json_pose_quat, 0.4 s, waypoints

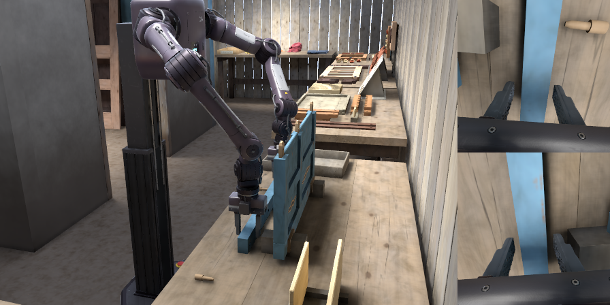R 405 -321 41, 0 0 -100, 100 -1 0, 52. L 410 192 40, 0 0 -100, -100 1 0, 52. Base. Camera 738 -1518 692, -30 91 -30, 95 30 -3
{"right": {"position": [0.405, -0.321, 0.041], "rotation": [0.000, -0.710, -0.704, 0.003], "gripper": 0.052}, "left": {"position": [0.410, 0.192, 0.040], "rotation": [0.002, 0.704, -0.710, -0.001], "gripper": 0.052}, "base": [0.000, 0.000, 0.000]}

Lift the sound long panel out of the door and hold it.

{"right": {"position": [0.406, -0.307, 0.130], "rotation": [0.000, -0.712, -0.702, 0.002]}, "left": {"position": [0.410, 0.165, 0.129], "rotation": [-0.001, 0.705, -0.710, 0.002], "gripper": 0.044}, "base": [0.000, -0.001, 0.000]}
